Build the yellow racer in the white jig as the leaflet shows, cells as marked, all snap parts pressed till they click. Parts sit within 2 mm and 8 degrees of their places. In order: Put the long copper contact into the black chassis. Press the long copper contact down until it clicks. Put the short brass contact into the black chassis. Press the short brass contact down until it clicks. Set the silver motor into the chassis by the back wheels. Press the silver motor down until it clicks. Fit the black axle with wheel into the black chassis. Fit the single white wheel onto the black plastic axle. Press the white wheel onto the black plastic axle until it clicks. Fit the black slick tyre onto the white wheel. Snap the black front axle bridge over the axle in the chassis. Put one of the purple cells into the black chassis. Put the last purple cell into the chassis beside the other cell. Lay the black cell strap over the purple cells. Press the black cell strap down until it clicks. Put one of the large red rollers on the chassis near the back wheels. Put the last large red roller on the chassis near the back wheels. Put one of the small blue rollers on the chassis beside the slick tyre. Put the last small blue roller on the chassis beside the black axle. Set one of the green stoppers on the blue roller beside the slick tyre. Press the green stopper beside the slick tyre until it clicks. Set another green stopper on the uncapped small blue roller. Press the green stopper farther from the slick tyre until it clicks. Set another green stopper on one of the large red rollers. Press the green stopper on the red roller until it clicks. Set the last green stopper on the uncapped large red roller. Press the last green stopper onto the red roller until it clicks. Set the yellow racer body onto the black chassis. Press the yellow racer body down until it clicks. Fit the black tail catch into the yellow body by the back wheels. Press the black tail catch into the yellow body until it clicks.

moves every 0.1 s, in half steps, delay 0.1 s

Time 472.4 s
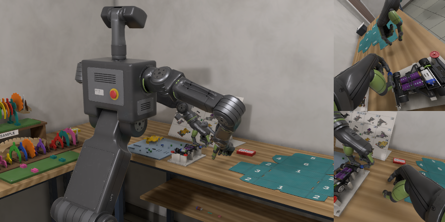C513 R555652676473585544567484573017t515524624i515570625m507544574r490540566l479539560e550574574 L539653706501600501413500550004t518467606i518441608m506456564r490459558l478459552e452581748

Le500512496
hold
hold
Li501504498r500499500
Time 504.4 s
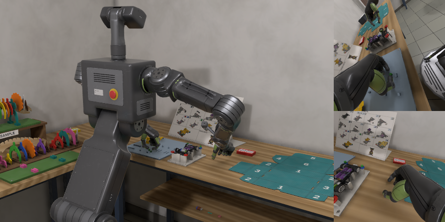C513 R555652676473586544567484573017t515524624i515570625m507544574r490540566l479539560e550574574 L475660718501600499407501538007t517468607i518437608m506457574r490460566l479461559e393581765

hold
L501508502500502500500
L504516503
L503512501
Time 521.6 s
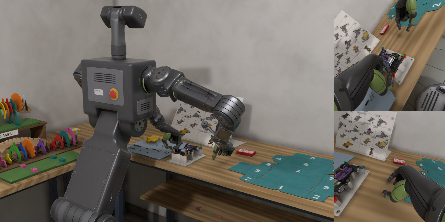C513 R555652676473585544567484573017t515524624i515570625m507544574r490540566l479539560e550574574 L504650692502600500408501461000t518465606i520446608m507455563r490458556l478458551e426617736

L497502499
hold
hold
hold
Lt501498499i500503498
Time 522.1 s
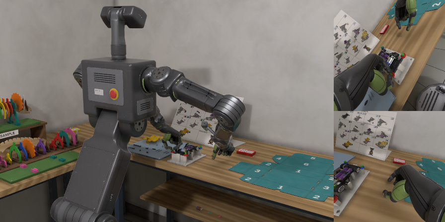C513 R555652676473585544567484573017t515524624i515570625m507544574r490540566l479539560e550574574 L504651692501600500408501461000t518465606i520446608m507455563r490458556l478458551e426617736

Lt500501500i500501500
Lt500502500i500498500
Lt500503500i500497500
Lt500502500i500495500m500500501
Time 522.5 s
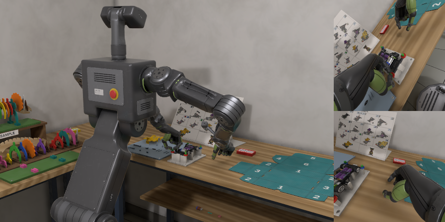C513 R555652676473585544567484573017t515524624i515570625m507544574r490540566l479539560e550574574 L504651692501600500408501461001t518466606i520445608m507455563r490458556l478458551e426617736

Lt499499500i499496500m500501505r500502503l500500503
Lm500501506r500502506l501502505
Lt500498500m500500506l501503506
Lm499500506l500501503
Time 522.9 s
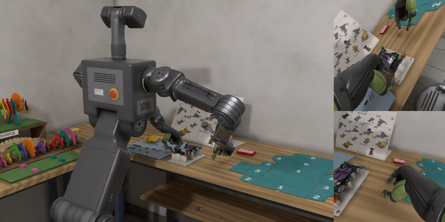C513 R555652676473585544567484573017t515524624i515570625m507544574r490540566l479539560e550574574 L504651692501600500408501461003t517466606i519441608m507457568r490460560l478459554e426617736

L496498502m499500505r500500502l500500502
L495498503r500500502l500500502
Lm500500502
Lr500500502
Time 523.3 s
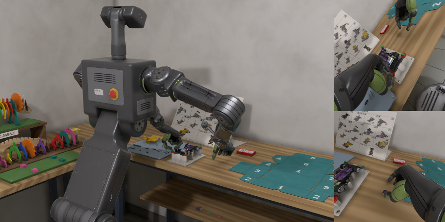C513 R555652676473585544567484573017t515524624i515570625m507544574r490540566l479539560e550574574 L503651692501600500408501461002t518465606i519441608m506457573r490460563l478460558e426617736

Lr500500502l501500501
hold
L497500499t500496500i500505500l501501501
hold
Li501506500
L497498499t500502500i500501499
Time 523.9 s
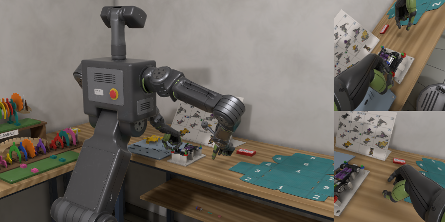C513 R555652676473585544567484573017t515524624i515570625m507544574r490540566l479539560e550574574 L503651692502600500408501461000t518463607i519444609m506457574r490460566l479461560e425617736

L497502499t501494495i502508495m500500499r500499499l500499499
L497506499t502485489i503515489m500500497r500500497l500500497
L497508499t503479486i504520485l501500497
L497512499m500500497r500500497l501500497
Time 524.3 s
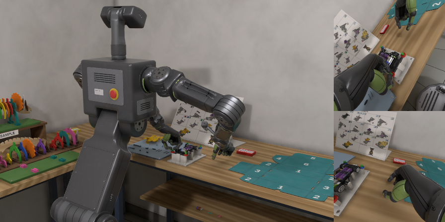C513 R555652676473585544567484573017t515524624i515570625m507544574r490540566l479539560e550574574 L503651692502600500408502461000t518464606i519445608m506457572r490460564l479461558e425618736

L497516499m500500497r500500497l501499497
L496522500m500500497
L496526502t503479486m500500497r500500497l500500498
L495528503m500500497r500499497l500500498
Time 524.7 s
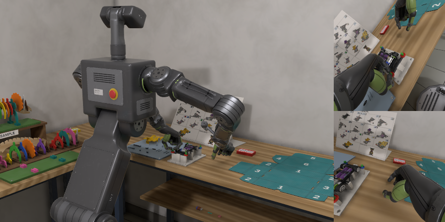C513 R555652676473585544567484573017t515524624i515570625m507544574r490540566l479539560e550574574 L504651691503600500408503461000t518464605i519445607m506456568r490460561l479460555e425618736

L494528501
L494524501m500500497r500499498l500499498
L494518501
L494514501
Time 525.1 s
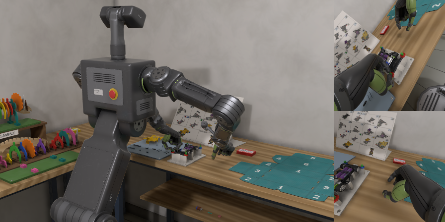C513 R555652676473585544567484573017t515524624i515570625m507544574r490540566l479539560e550574574 L504651691504600500408503461000t518464605i519445607m506456565r490459558l479460552e425618735

L494512501m500499498r500499499l500499499
hold
hold
L494508501t501488494i502511494
L495504503t500501500i500501500m500501501r500501500l500501500
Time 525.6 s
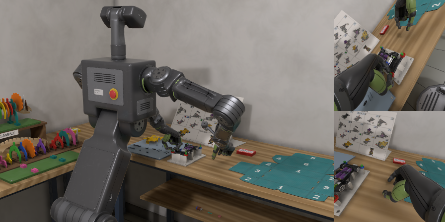C513 R555652676473585544567484573017t515524624i515570625m507544574r490540566l479539560e550574574 L504651691503600500408503461000t518464605i519445607m506455563r490458557l478459551e425618735

L496502502t500502500i500498500
L496500502t500505500i500496500
L496488500t500506501i499492500m500500503r500501502l500500501
L496474502t500503501i499491501m500500506r500501504l501501503
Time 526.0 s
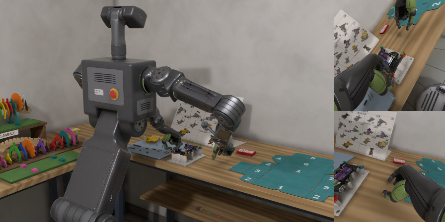C513 R555652676473585544567484573017t515524624i515570625m507544574r490540566l479539560e550574574 L503651692502600500408501461000t518466605i519444607m506456564r490459557l478459551e425618735

L498466501i499495500m500500506r500500507e515488508
L500466500i500499500m500500506l501501506
L500478500i500501500m500500505
L497492499r500500502
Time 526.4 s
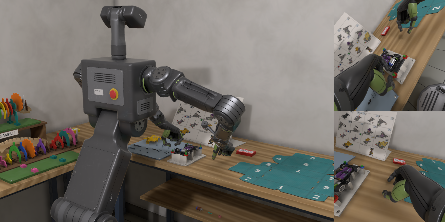C513 R555652676473585544567484573017t515524624i515570625m507544574r490540566l479539560e550574574 L503645692502600500408501461007t517469606i518436607m506457570r490460563l479461555e427616737

Lr500500502l500500502
Lm500500501
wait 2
Lt500501501i499499502
Lt501508509i498491511
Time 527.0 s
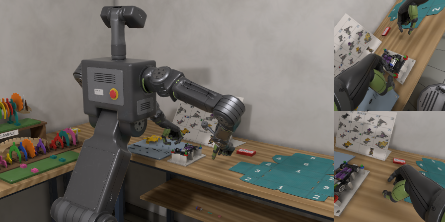C513 R555652676473585544567484573017t515524624i515570625m507544574r490540566l479539560e550574574 L503645692502600500408501461007t518469607i518437608m506457574r490460566l479461559e428616737

Lt501522517i497475517
Lt501535516i497466514
Lt500534508i500471505
Lt497523500i501482498
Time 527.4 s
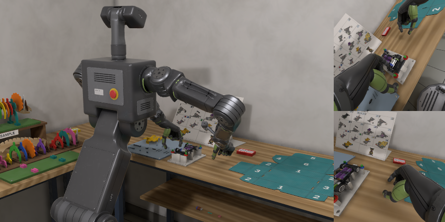C513 R555652676473585544567484573017t515524624i515570625m507544574r490540566l479539560e550574574 L503645692501600500408501461050t519496625i514406626m506457574r490460566l479461559e428616737

Li501492498
Lt497504499
hold
hold
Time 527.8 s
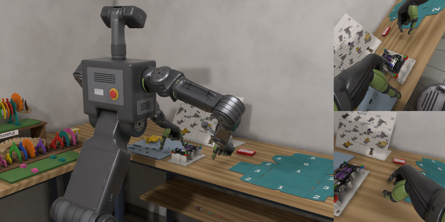C513 R555652676473585544567484573017t515524624i515570625m507544574r490540566l479539560e550574574 L503645692501600500408501461072t515512623i515394624m506457574r490460566l479461559e428616737

L491488521500508500500t500486502i500509502
L483482545500518500500t500488502i500512502
L472490576499530498500t500486501i500512501
L461502602500540500500t500491500i500511500
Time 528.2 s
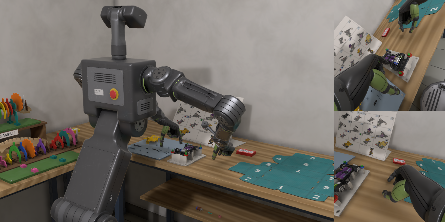C513 R555652676472585544567484573017t515524624i515570625m507544574r490540566l479539560e550574574 L501643698501600500405501470056t515501625i515404626m506457574r490460566l479461559e424613741

L457508615500546500500t500498500i500503500e388422579
L457510615498546501500t501484500i501518500m500500498r500500498l500500499e397414566
L457510615498546501500t500498500i500503500m500499500r500500501l500500501e410416547
L458510614499546498500t500499499m500500501e427420534
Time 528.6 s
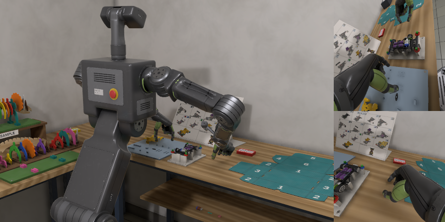C513 R555652677473586544567484573017t515524624i515570625m507544574r490540566l479539560e550574574 L492645723500600500400500504038t516490625i516418626m506457573r490460565l479461559e401598758

L460508609499544498500t499504499l500500501
L461506606500542500500
L463508601500542500500
L461510602499542498500
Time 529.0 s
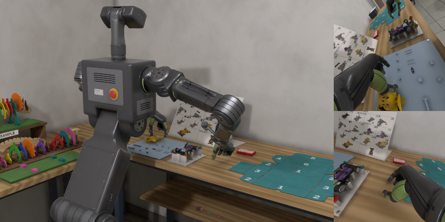C513 R555652676473586544567484573017t515524624i515570625m507544574r490540566l479539560e550574574 L484647748501600500406500535042t515492624i515414626m506457575r490460566l478461560e389583763

L467510587499538498500
L474516563499530498500
L484514538500520500500
L491506514
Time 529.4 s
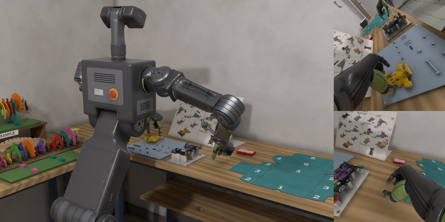C513 R555652677473586544567484573017t515524624i515570625m507544574r490540566l479539560e550574574 L478651766502600500418501557042t515492624i515414626m506457575r490460566l478461560e389583763

hold
hold
L499498498
L500500500
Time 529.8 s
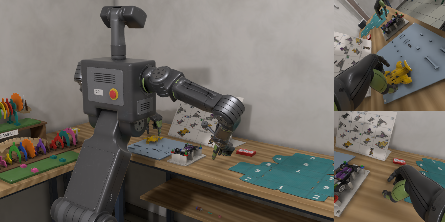C513 R555652676473586544567484573017t515524624i515570625m507544574r490540566l479539560e550574574 L478651767501600500419501558042t515492624i515414626m506457575r490460566l478461560e390583763

L499508498
L498518496
L499524498
L498522501502500499500
